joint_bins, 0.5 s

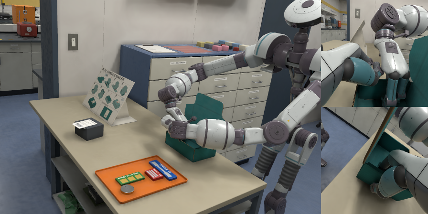R joints 57 53 -59 93 99 -69 -70, 603 -244 24, -1 0 -100, -10 99 0, 3, tips 22 54 152, 30 77 154, 5 77 152. L joints 59 2 -46 55 101 -74 -39, 657 -235 79, -57 -45 -69, -31 89 -33, 0, tips 48 -78 127, 30 -53 80, 7 -50 80. Torso joints 549. Base. Camera 1571 1039 759, -51 -79 -33, -85 51 9

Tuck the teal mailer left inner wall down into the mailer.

128 128 128 127 128 128 127 0 128 127 129 128 128 128 128 128 127 127 126 124 117 132 130 117 0 128 128 128 128 128 128 128 128 128 128 128 128 128
